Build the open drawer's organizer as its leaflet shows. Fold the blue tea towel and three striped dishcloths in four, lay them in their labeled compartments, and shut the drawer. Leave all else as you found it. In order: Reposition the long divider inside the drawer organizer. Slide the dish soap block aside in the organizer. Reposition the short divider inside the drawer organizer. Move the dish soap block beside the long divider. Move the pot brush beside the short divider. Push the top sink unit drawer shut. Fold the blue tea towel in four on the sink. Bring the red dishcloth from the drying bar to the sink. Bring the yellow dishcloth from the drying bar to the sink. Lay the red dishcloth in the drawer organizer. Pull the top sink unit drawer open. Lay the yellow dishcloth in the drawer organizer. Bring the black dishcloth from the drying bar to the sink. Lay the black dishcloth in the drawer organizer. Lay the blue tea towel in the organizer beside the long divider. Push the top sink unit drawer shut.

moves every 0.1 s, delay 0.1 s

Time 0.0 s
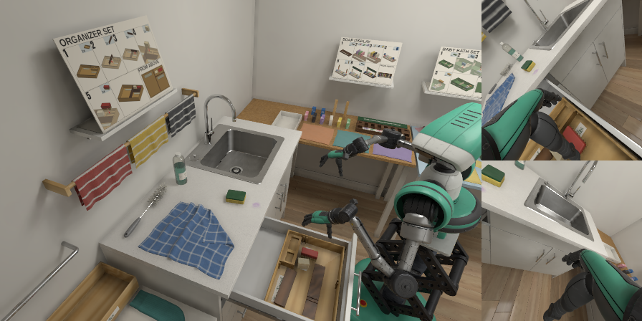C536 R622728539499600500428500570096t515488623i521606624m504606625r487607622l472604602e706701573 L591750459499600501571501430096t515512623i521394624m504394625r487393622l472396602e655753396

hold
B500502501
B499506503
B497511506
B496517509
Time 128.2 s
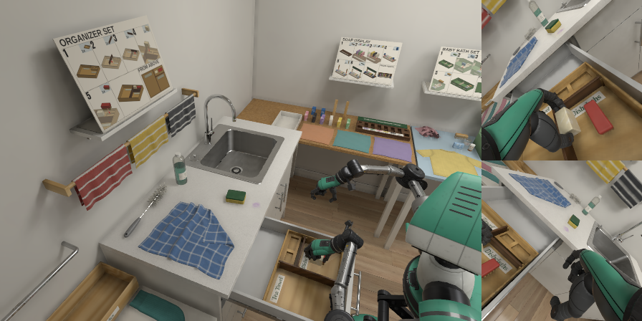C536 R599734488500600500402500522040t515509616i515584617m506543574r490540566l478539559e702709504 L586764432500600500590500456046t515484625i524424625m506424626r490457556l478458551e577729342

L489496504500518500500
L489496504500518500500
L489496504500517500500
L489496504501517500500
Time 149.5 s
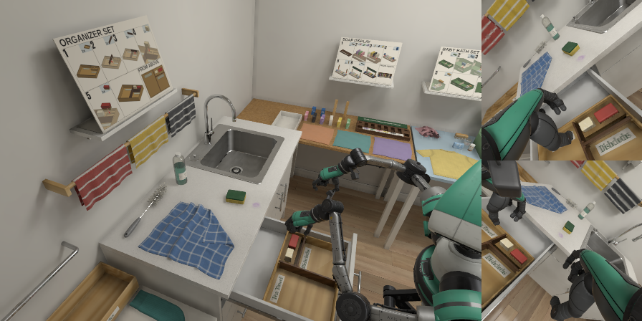C536 R599719488500600500402500522040t515509616i515584617m506543574r490540566l478539559e700701502 L564732442500600499591499459042t515481625i524425625m506425625r490459566l479460559e590723356

R499499502 L516500495501507501500t501492499i500504500m500503500r500500498l500500499e493498485
R498499504 L522500493501510501500t500496500i500504500m500504500r500501500l500501500e492497481
R497498505500501500500 L528500491501513501500t500497500i500504500m500504500r500500501e491495477
R497497505 L533500490502516501500t500497500i500505500m500504500e492498476
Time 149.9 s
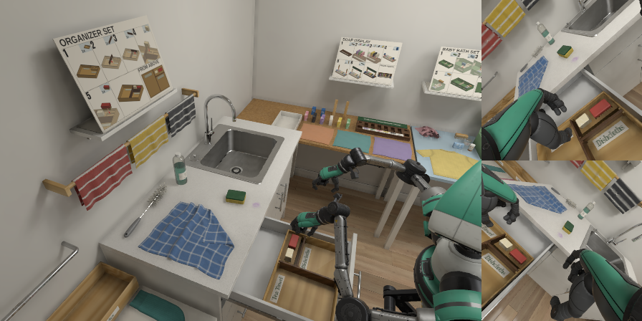C536 R599719489500600500402500522040t515509616i515584617m506543574r490540566l478539559e700702502 L570732440499600501587501450032t515475624i524429625m506428625r490460565l478461559e588722351

R497498505501501500500 L535501489502517501500t500497500m500504500e496504479
R496498505501501500500 L536502489501517501500t500496500i500505500m500504500e500508483
R496498506500501500500 L536501490501516501500t500496500m500504500e501508485
R497498506500501500500 L535501490501516501500t500499500i500501500m500501500
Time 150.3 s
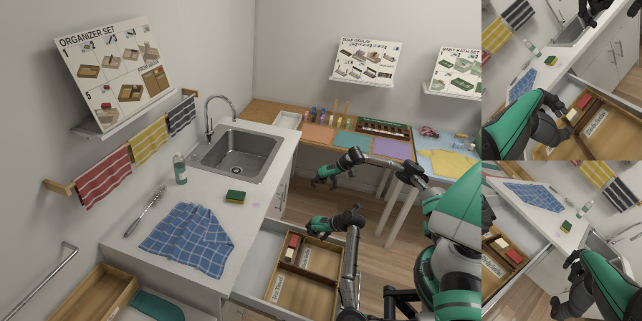C536 R597718491500600501403500524040t515509616i515584617m506543574r490540566l478539559e698702502 L584733436497600504573505432023t515472624i524435625m506433625r490460566l478461559e586723342

R497499506500501500500 L535502489502517501500t500494498i500503499m500502499r500500498l501499499
R496498506500501500500 L535502489502517501500t499496500i500505500m500504500r500500499l501500500
R496498506500501500500 L536505489502516501500r500501500
R497498505500501500500 L537508489502516501500t500499501i500504500m500503501r500500501l500500501
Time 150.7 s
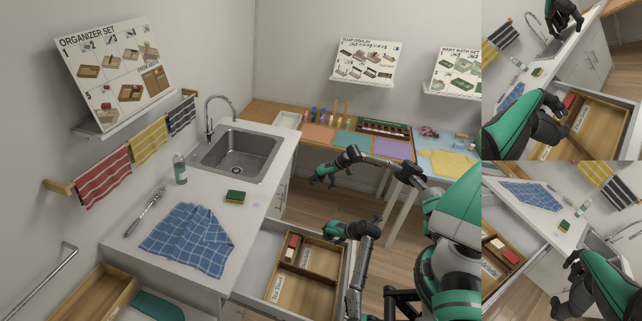C536 R596718494500600500403500525040t515509616i515584617m506543574r490540566l478539559e696702502 L599734431496600507554509417014t515467623i524439625m506436624r490460565l479461559e586727336

R497499506500501500500 L539512489503516501500t500497500i500504500m500504500
R497498506500501500500 L540515489504515501500t500496500i500505500m500505500
R497498506501501500500 L539518488505515501500t500496500i500505500m500505500
R497498505 L538520488505515501500t500496500i500506500m500505500
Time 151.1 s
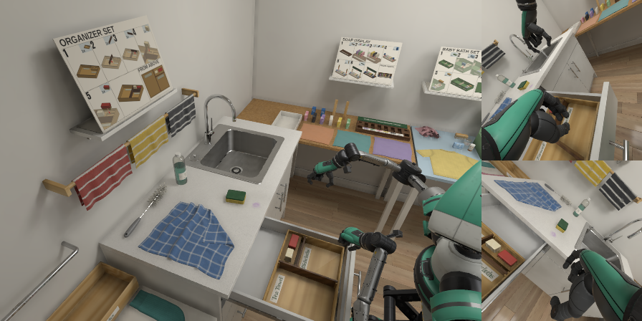C536 R595717497500600500404500526040t515509616i515584617m506543574r490540566l478539559e695702502 L615738426495599513534514407006t515464624i524444626m506442625r490460566l479461560e589733329

R496498505500501500500 L533524490504513501500t500496500m500505500e509512479
R496498505500502501500 L526528493503510501500t500496500m500505500e510511480
R496498506 L518534495502506500500t500499500m500501500e513512479
R497498506500501500500 L512538495501504500500t500495498i499503498m500502498r500500499l500500499e514512479
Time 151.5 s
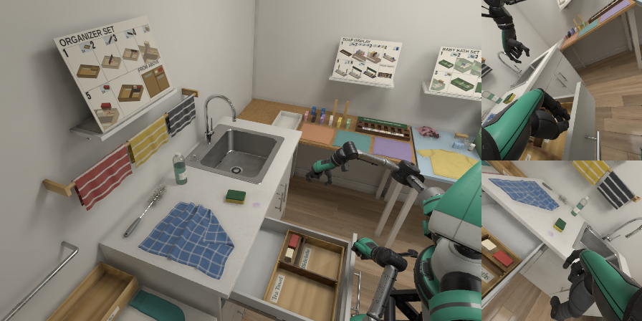C536 R593717499500600501404500529040t515509616i515584617m506543574r490540566l478539559e693702502 L629750421497598520515521403000t515460625i524449626m506448625r490460566l479461560e594740318

R497499505 L506538496t501490497i498505498m500504498r500500497l501500497
R497499504500501500500 L503534498t501490497
R498499503 L501525499t501497499i500502499m500501500r500500497l501499497
R499499502 L501517499i500502499r500500497l500500498
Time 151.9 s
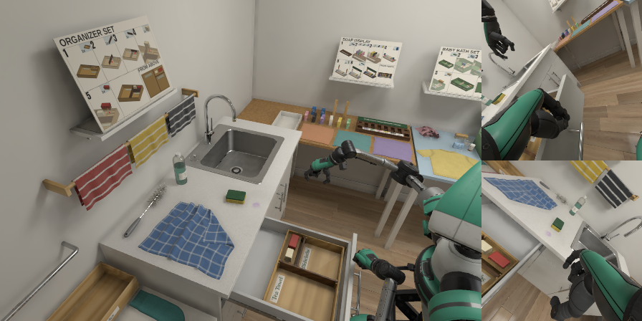C536 R592716501500600500404500529040t515509616i515584617m506543574r490540566l478539559e692703502 L632763420497598521513521403000t515457624i523450625m506449625r490460564l479461557e598743313

Lr500500497l500499498
L501502500r500499498
L500500500
hold
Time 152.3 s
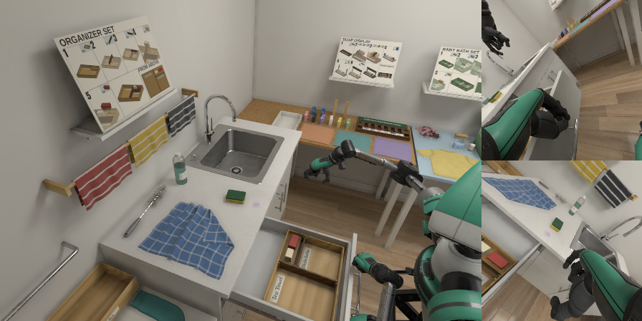C536 R592716502500600500405500530040t515509616i515584617m506543574r490540566l478539559e691703502 L632768420497598521513521403000t515458624i524450625m506449625r490459561l479460555e599744311

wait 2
L499499500
L498499501
L496500502
L495500502
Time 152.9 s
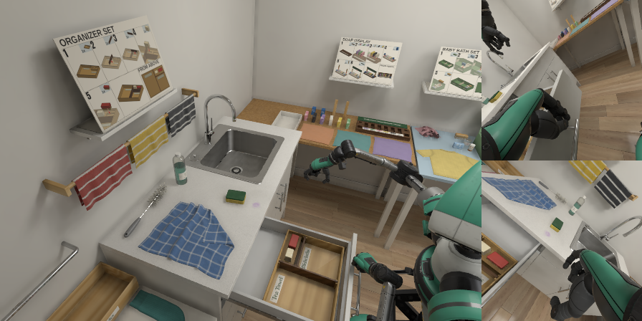C536 R592716502500600500405500530040t515509616i515584617m506543574r490540566l478539559e692703502 L631768420497598521513521403000t515458624i524450625m506449625r490459560l479460554e599744311

L494500502
L493500502
L489500504
L485500505
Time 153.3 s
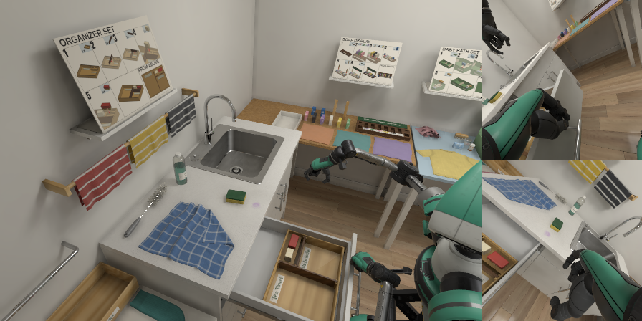C536 R592716502500600500405500530040t515509616i515584617m506543574r490540566l478539559e692703502 L630768421498598521512521403000t515459624i524450625m506450624r490459560l479460554e599743311

L481500506501498500500
L479501506501497501500
L477500507501496501500
L476500507502495501500
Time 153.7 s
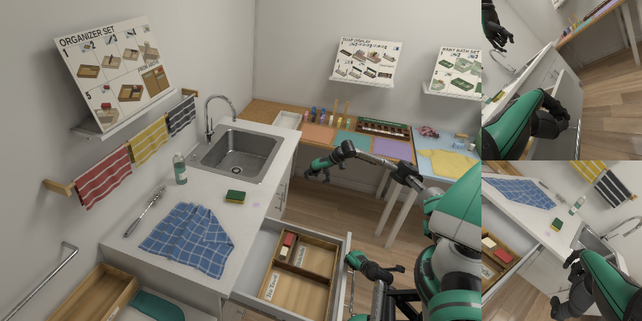C536 R592716502500600500405500530040t515509616i515584617m506543574r490540566l478539559e692703502 L623768424496597522514522404000t515458624i524450625m506449625r490459560l479460554e598742311

L474500507503495501500e497496499
R499500500 L472501508503494501500e497495500
L471501508502494501500e498497501
L471500508502494501500e499499501
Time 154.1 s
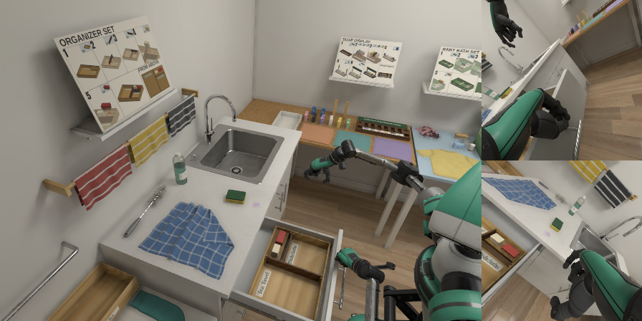C536 R592716502500600500405500530040t515509616i515584617m506543574r490540566l478539559e692702502 L613768428493596525520526406000t515458624i524450625m507449625r490459560l479460554e597741311

L472500508503494501500e499500501
L471500508503494501500
L471500507503494501500
L471500507503494501500
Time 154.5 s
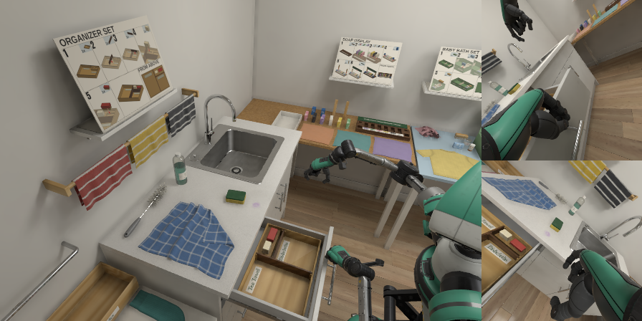C536 R592716502500600500405500530040t515509616i515584617m506543574r490540566l478539559e692702502 L604768431490595528525530408000t515458624i524450625m506450625r490459560l479460554e596741312

L472501508503494501500
L471501508503494501500
L471501508503494501500
L471500507503494501500
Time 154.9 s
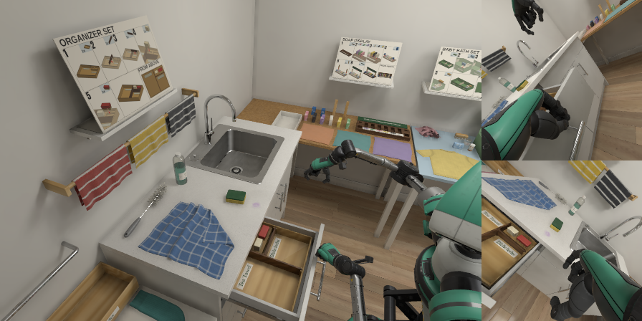C536 R592716502500600500405500530040t515509616i515584617m506543574r490540566l478539559e692702502 L594768435486594531531534411000t515458624i524450625m506450625r490459560l479460554e596741314

R499500500 L472500507503494501500
L473501507502494501500
L481501504
hold
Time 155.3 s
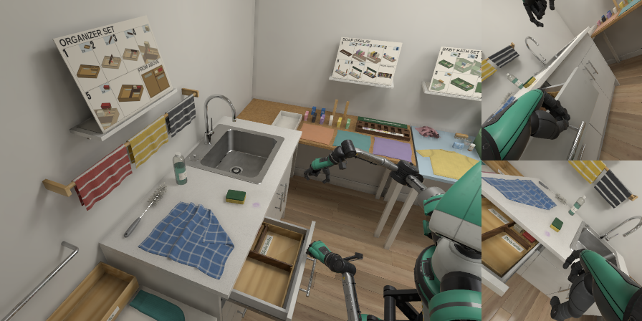C536 R592716502500600500405500530040t515509616i515584617m506543574r490540566l478539559e692702502 L584768439483593533537537415000t515458624i524450625m506450625r490459560l479460554e596742316

L497500500
hold
L497500500501499500500
L488500503502497500500
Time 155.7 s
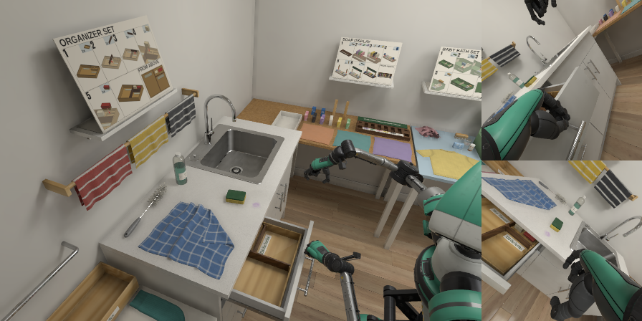C536 R592716502500600500405500530040t515509616i515584617m506543574r490540566l478539559e692702502 L583768439483593534537538415000t515458624i524450625m506450625r490459560l479460554e596742317

L479500506502495501500e497498506
L471500508502494501500e496498509
L470500508502495501500
L471501507503495501500
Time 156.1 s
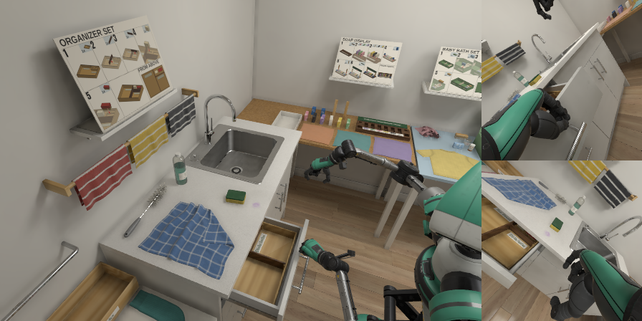C536 R592716502500600500405500530040t515509616i515584617m506543574r490540566l478539559e692702502 L576768442480591535541541418000t515459624i524450625m506450624r490459560l479460554e596742319

L472500507503494501500
L473500507503494501500
L472500508503494501500
L472501508503494501500
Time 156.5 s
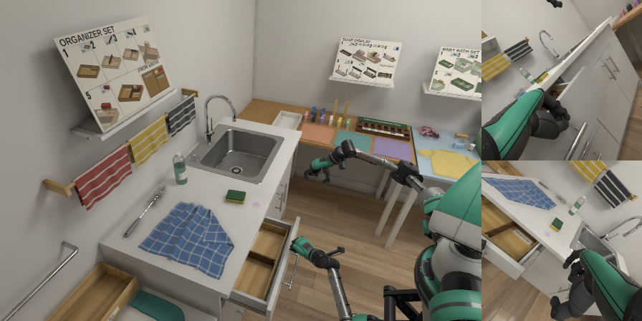C536 R592716502500600500405500530040t515509616i515584617m506543574r490540566l478539559e692702502 L566768446476589538546545423000t515459624i524450625m506451624r490459560l479460554e596743323

L472501507503494501500
L473500507502495501500
L474500506502495501500
L477500506502496501500
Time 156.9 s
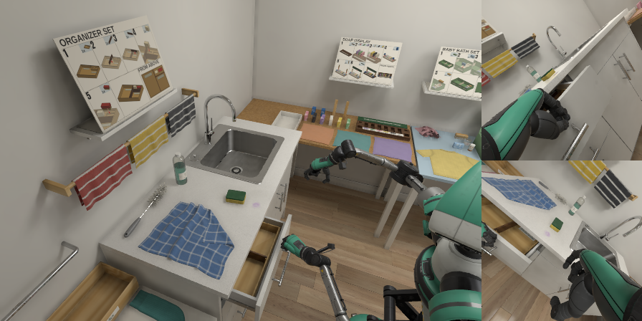C536 R592716502500600500405500530040t515509616i515584617m506543574r490540566l478539559e692702502 L555768450472588539550548428000t515459624i524450625m506451624r490459560l479460554e596743329

L480500505502497500500e497496510
L482500504501498500500e496495508
L484500504501498500500e497496508
L486500504
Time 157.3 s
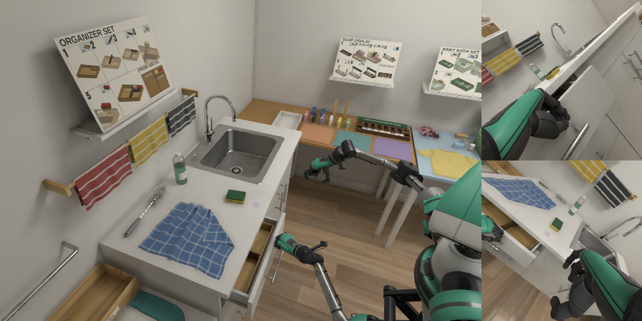C536 R592716502500600500405500530040t515509616i515584617m506543574r490540566l478539559e692702502 L548768452470587540552550430000t515459624i524450625m506451624r490459560l479460554e595742333

L487500503
L488500502
L489500502
L489500502
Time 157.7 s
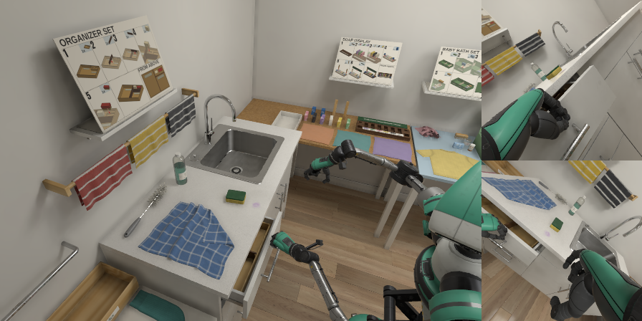C536 R592716502500600500405500530040t515509616i515584617m506543574r490540566l478539559e692703502 L544768454470586540552550431000t515459624i524450625m506451624r490459560l479460554e595741335

L490500502
L491500502
L492500501
L494500501
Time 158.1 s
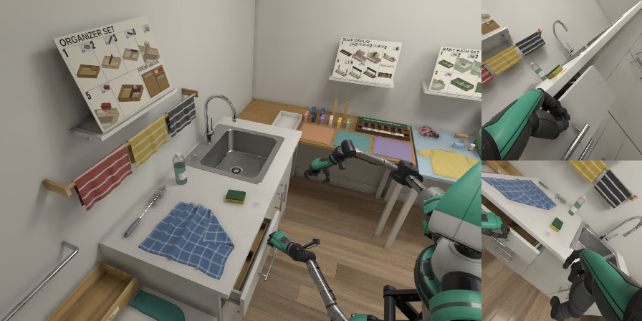C536 R592716502500600500405500530040t515509616i515584617m506543574r490540566l478539559e692703502 L541768455470586540552550431000t515459624i524450625m506451624r490459560l479460554e594740337

L495500500
hold
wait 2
Rt500499500i500501501m500500501
Rt501495504i501506505m499501512
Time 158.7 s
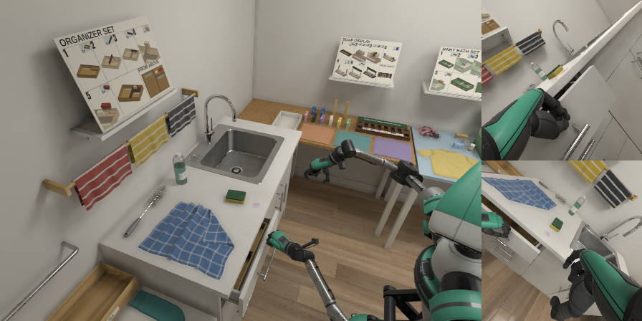C536 R592716502500600500405500530040t515509616i515584617m506543574r490540566l478539559e692703502 L541768456470586540552550431000t515459624i524450625m506451624r490459560l479460554e594739338

Rt503488507i504514508m498511532
Rt500483507i505516506m499539546
Rt498486503i506512502m501559536
Rt500492500i505505500m502544516
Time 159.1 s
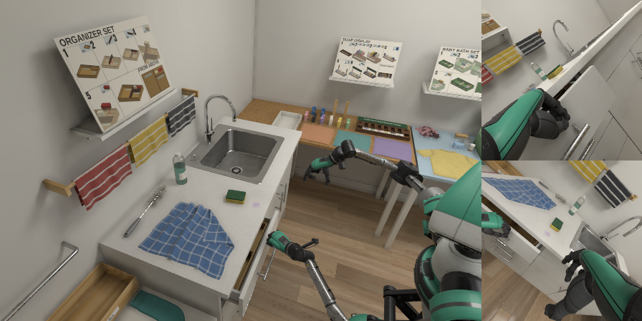C536 R592716502500600500405500530076t516494624i520602625m504567618r490540566l478539559e692703502 L541768456469586540552550431000t515459624i524450625m506451624r490459560l479460554e594739338

Rt500496499i503503499m502525501
Ri501502500m500510500
Rm500506500
hold
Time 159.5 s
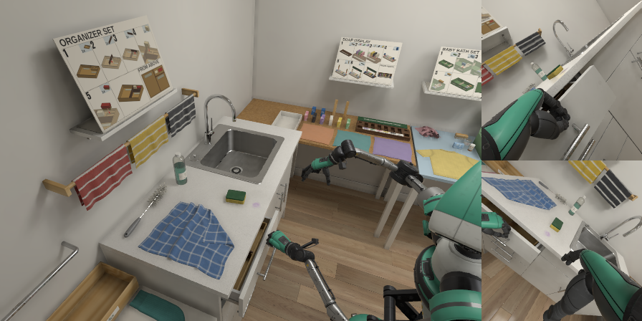C536 R592716502500600500405500530096t515488623i524606624m506606625r490540566l478539559e692703502 L541768456470586540552550431000t515459624i524450625m506451624r490459560l479460554e594739338

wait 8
R497500499t500508501i500494501m500497500 L500497498
R493500497500501500500t500513501i500489501m500491500 L502493495
R488501494t500516501i500485501m500488500 L505487493499498499500t500498500i499500500m500498501r500500501l500500501
R485501491500501500500t500509501i500487500m500488500 L507481491498497498500t500501500i500497500m500497500r500500502l501501503
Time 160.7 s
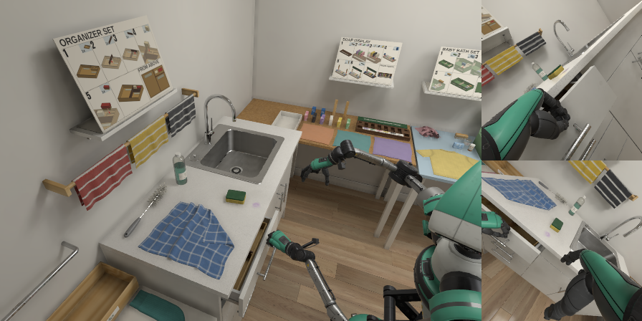C536 R590716502500600500405500530091t515495624i523599625m506603625r490540566l478539559e690703502 L541767455469586540553550431000t515458624i524450625m506449625r490459560l479460554e593739337

R482502489500501500500t500507500i500495500m500488500 L506475489497495496500t500506500i500492500m500493500l500502503
R480503487500502500500t500505500i500495500m500489500 L504471487495493495500t500503500i500497500m500497500r500500502l500502503e491486496
R478504485t500505500i500495500m500495500 L501469486494492494500t500507500i500493500m500493500r500500502l500500502
R478504484501501501500t500502500i500498500m500499500 L498468487493491493500t500504500i500497500m500497500r500500502
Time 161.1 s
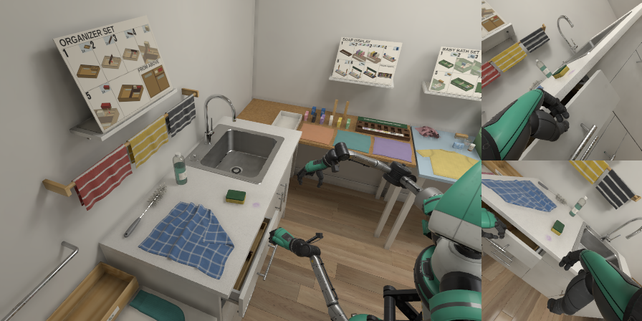C536 R583717497500600500405500532066t515507624i523588625m506587625r490540566l478539559e682704500 L543758450471589534559545433003t515462624i524444625m506444625r490459563l478462558e591736334

R479505483501501501500t500508500i500497500m500497500r500500499l501500499 L497469487493490492500t500506500i500494500m500494500r500500502l500499501
R480505484t500504500i500496500m500495500r499500500l501500501 L497469487494491493500t500503500i500497500m500497500
R480505484500501500500t500504500i500495500m500495500 L494472484494491493500t500504500i500496500m500496500r500501501
R480505483500501501500t500503500i500498500m500498500l500500501 L490476481494491493500i500497500
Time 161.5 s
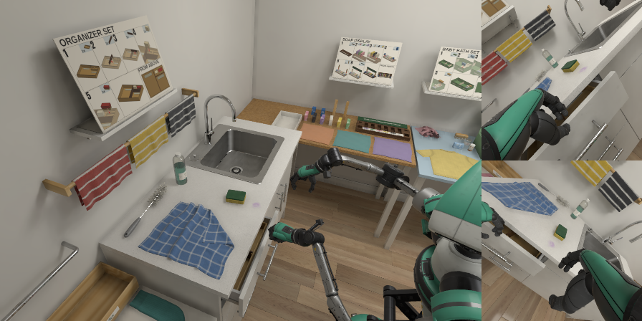C536 R574719491500600500406499533054t515513624i523583625m506582625r490540566l479539559e673705498 L542745444476595522572532438014t515468624i524439625m506439625r490459565l478461559e588729336

R480505483501502501500t500509499i500496500m500496499r500500498l500500498 L486480477495492494500t500504500i500496500m500496500
R480505484t499503500i500495500m500495500r501500500l500500499 L484483474496493495500
R479504483t500499500i500499500m500499500l500500501 L482486472497493495500t500503500i500497500m500497500e494487491
R479505483500501501500t500504500i500497500m500498500r501500500l501500500 L481487472497493494500t500503500i500497500m500497500e494486491
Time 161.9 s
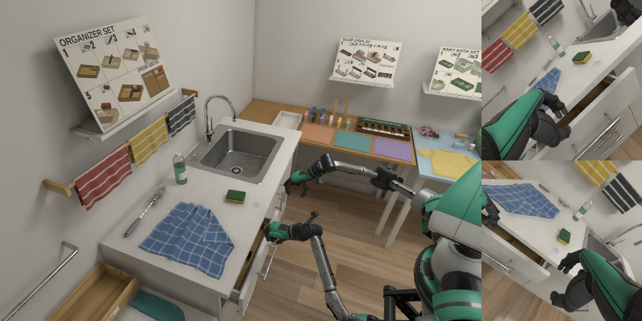C536 R565722485499600501406499535043t515519624i523577625m506577625r490540565l479539558e665705494 L537737434483598512581521445022t515472624i524434625m506435625r490460566l478461559e585724336

R480505483t500501500m500498500r500500501l500500501 L480488471497493494500t500503500i500497500
R480505484500501501500t500502500i500498500m500499500r499500500 L480488471497493495500t500503500i500497500m500497500
R480505484501501501500t500506499i500496499m500496499r499500499l500500499 L479488470497493495500t500503500
R480505484t500503500i500496500m500496500r499500500l501500500 L480489471497494495500
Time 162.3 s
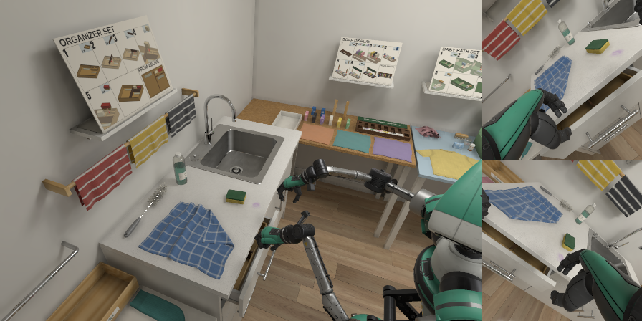C536 R555724477498600501407498537040t515520624i523575625m506575625r490540566l478539560e654705488 L527731421490599506588511454030t515475624i524430625m506431625r490460566l478461559e582717332

R482504486500501501500t500503500i500498500m500498500r501500500 L483490474497494495500i500499500
R485503488500501501500t500508499i500495500m500496500r500500498l500501498 L485491478498495496500
R490502491t500499500i500499500m500500501r500500501l500501500 L489493484498496497500m500499500
R493501494t500505499i500497499m500497499r500500499l500500499 L493495490
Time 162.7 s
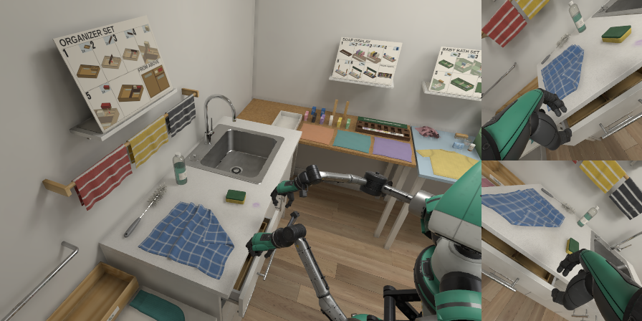C536 R548726472498600501407498538031t515525624i523571625m506572625r490540565l479539559e650705484 L520728411496600502592504460032t515477624i524429625m506430625r490460566l478461559e582715331

Rt500495501i500502500m500501500r500500501l500500501 L498497496
R500500499500501500500 L499499498
R501500500m500501501l500500501
hold
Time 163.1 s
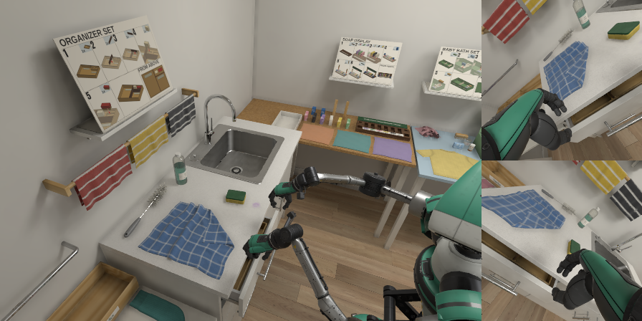C536 R546727471498600501408497538032t515524624i523570625m506571625r490540566l478539559e648705483 L518727409497600501592503462033t515477624i524429625m506429625r490460566l478461559e581713331

hold
B501500500
B504501500
B507501500
B510501501
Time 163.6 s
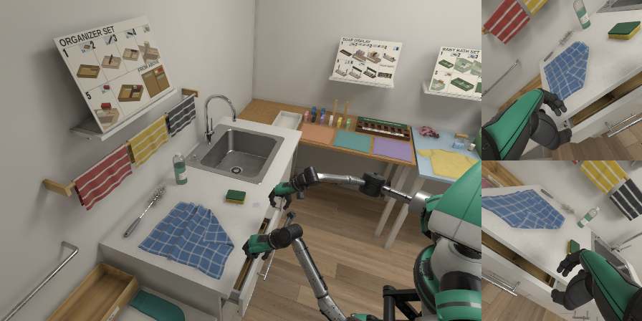C536 R545726471497600501408497539033t515523624i523571625m506571625r490540566l478539559e647705483 L518726409497600501592503462033t515477624i524429625m506429625r490460566l478461559e581713331

B513502501
B517503501
L500500500 B519503501
B521503501
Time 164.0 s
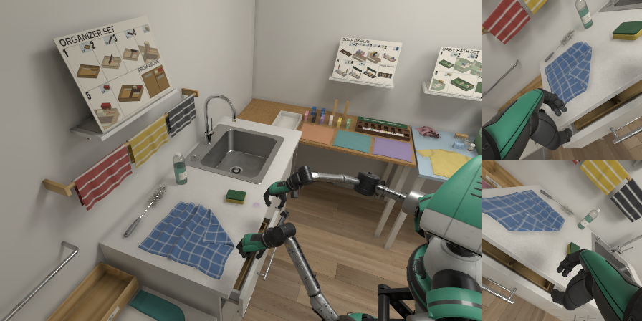C536 R539726472497600501408497538033t515523624i523571625m506571625r490540566l478539559e642705484 L512726410497600501592503462033t515477624i524429625m506429625r490460566l478461559e575713332

B524503501
B527503501
B529504501
B531505502
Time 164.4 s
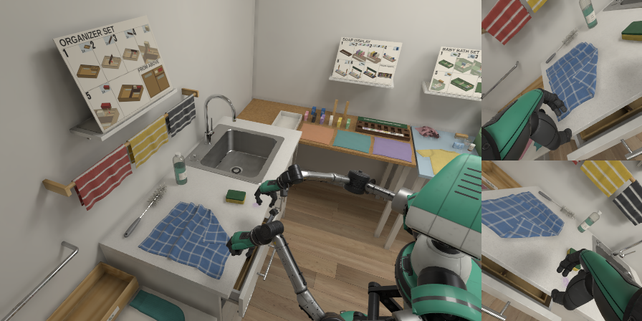C536 R529726475497600501408497538033t515523624i523571625m506571625r490540566l478539559e632705487 L502727413497600501593503462033t515477624i524429625m506429625r490460566l478461559e566713334

B533505502
B534505502
B535505502
B537505502
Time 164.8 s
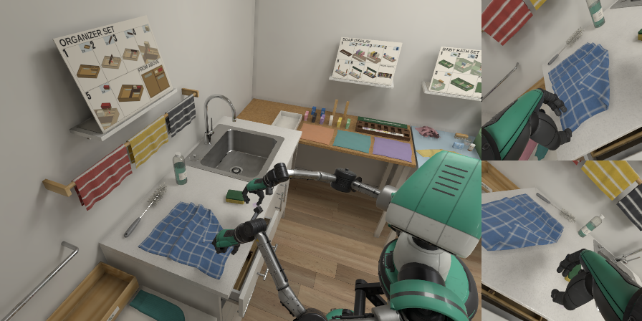C536 R514727477498600501407497538033t515523624i523571625m506571625r490540566l478539559e618705490 L488727415497600501593503463033t515477624i524429625m506429625r490460566l478461559e553713337

B538505501
B539505502
B540506502
B540506502
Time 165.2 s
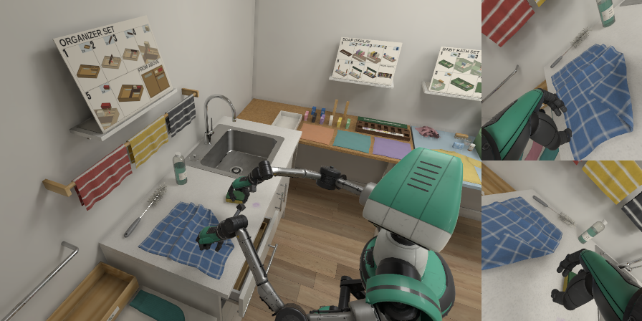C536 R498727481498600501407497537033t515523624i523571625m506571625r490540566l478539559e602705494 L472727418497600501593503463033t515477624i524429625m506429625r490460566l478461559e538713341

B540506502
B540505502
B539505502
B539506502
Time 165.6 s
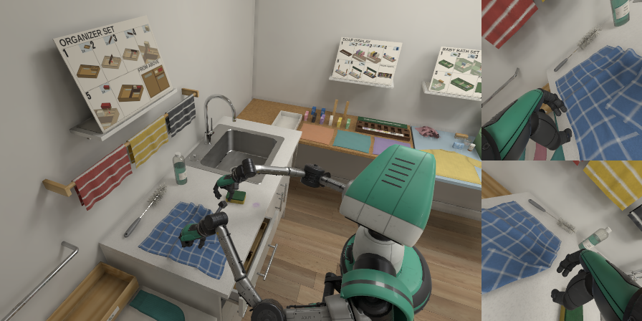C536 R481727484498600501407497537033t515523624i523571625m506571625r490540566l478539559e585705498 L455727422497600501593503464033t515477624i524429625m506429625r490460566l478461559e521713345

B538506502
B537505502
B535505502
B534505501
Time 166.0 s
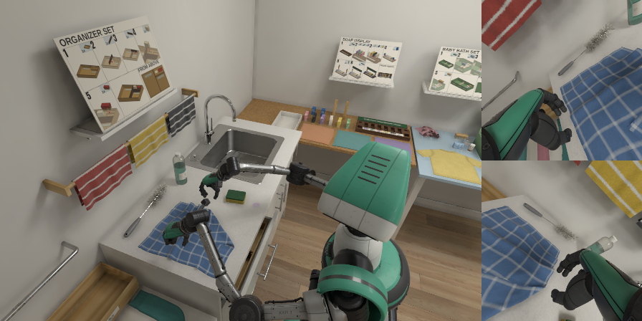C536 R465727487498600501407497536033t515523624i523571625m506571625r490540566l478539559e569705502 L439727424497600501593503465033t515477624i524429625m506429625r490460566l478461559e506713348

B533505501
B531504502
B529504502
B526504501
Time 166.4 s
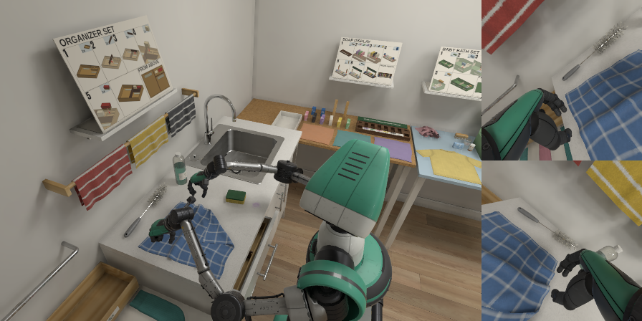C536 R451727490498600501407498536033t515523624i523571625m506571625r490540566l478539559e554705505 L426727427497600501594503465033t515477624i524429625m506429625r490460566l478461559e493713351

B524503501
B521503501
B519503501
B516502501
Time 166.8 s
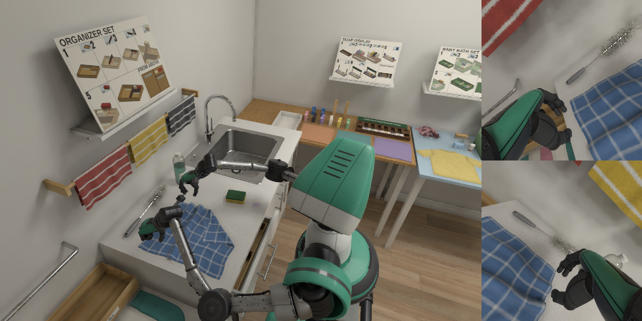C536 R442727492498600501406497535033t515523624i523571625m506571625r490540566l478539559e544705508 L416727429497600501594503465033t515477624i524429625m506429625r490460566l478461559e483713353

B513501501
B510501500
B507501500
hold
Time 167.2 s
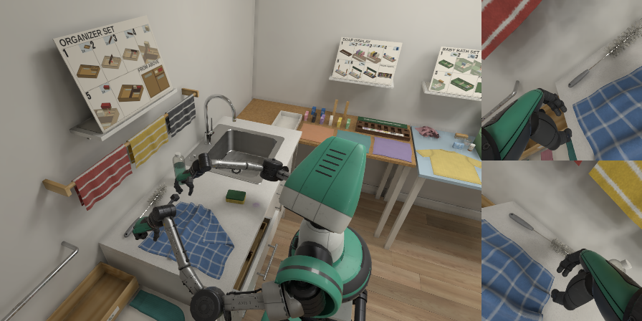C536 R436727493498600501406498535033t515523624i523571625m506571625r490540566l478539559e538705509 L411727430497600501594503465033t515477624i524429625m506429625r490460566l478461559e477713354

hold
hold
hold
hold
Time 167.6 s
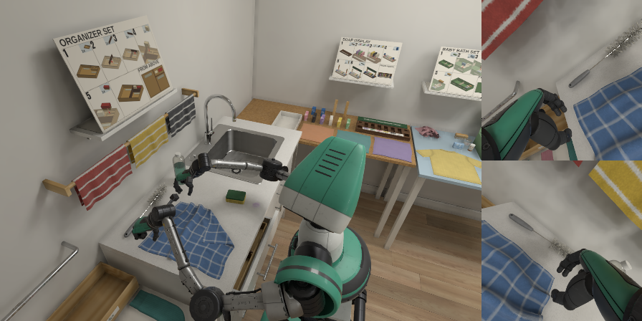C536 R436726493498600501406497535033t515523624i523571625m506571625r490540566l478539559e537705509 L411727430497600501594503465033t515477624i524429625m506429625r490460566l478461559e477713354

hold
R498503501t500501500i500499500m500499500 L498502501t500499500i500501500
R496506503500501500500 L495506503500501500500t501495500i500503500m500502500r500500499l501500499
R492512506500503500500t500504499m500498499 L491511507500503500500t500499500i500501500m500500501r500500501l501500500
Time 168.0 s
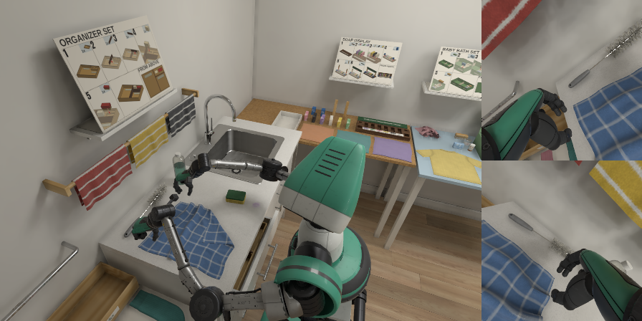C536 R436727493498600501406498535033t515523624i523571625m506570625r490540566l478539559e537705509 L410727430497600501594503465032t515476624i524430625m506429625r490460566l478461559e477713355

R489517508500504500500t500501500m500499500 L487516510500504500500t501495499i500503499m500503499r500500499l500500499
R486522510500504501500t500503500m500498500 L484520513500504500500t500502500i500499500m500501500r500500501l500500501
R485524512500505501500t500506499i500497500m500497499r500500498l501500498 L482523513500504501500i500499500
R488524510500505500500t500499500i500499500m500501500r500500501l501500500 L484523513501504501500
